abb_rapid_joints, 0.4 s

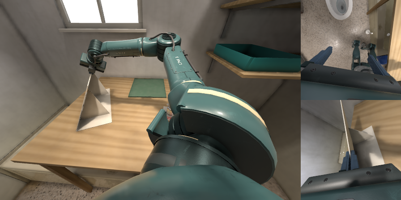R joints 120 55 -122 84 -106 48 89, 655 -401 1072, 73 -13 -67, -57 -66 -50, 3. L joints -5 125 37 118 -45 96 -136, 307 281 1163, 0 0 -100, 0 -100 0, 110. Torso joints 363. Base. Head -61 38. Camera 72 -75 1304, 39 -69 -61, -87 -49 0
T_ROB_R: MoveAbsJ [120.4,55.3,-121.8,84.1,-106.4,48.2,89.5], vmax, fine, tool0;
T_ROB_R: g_MoveTo 2.7;
T_ROB_L: MoveAbsJ [-5.3,124.9,37.5,117.6,-45.1,96.3,-136.2], vmax, fine, tool0;
T_ROB_L: g_MoveTo 110.0;
Set_torso [363.3];
Set_base [0.0,0.0,0.0];
Set_head [-60.5,37.9];

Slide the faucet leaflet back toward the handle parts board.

T_ROB_R: MoveAbsJ [122.3,61.6,-122.4,87.4,-101.5,44.4,77.4], vmax, fine, tool0;
T_ROB_R: g_MoveTo 0.3;
T_ROB_L: MoveAbsJ [-5.3,124.7,37.4,117.9,-45.3,96.2,-136.1], vmax, fine, tool0;
Set_torso [364.8];
Set_base [0.1,0.0,0.0];
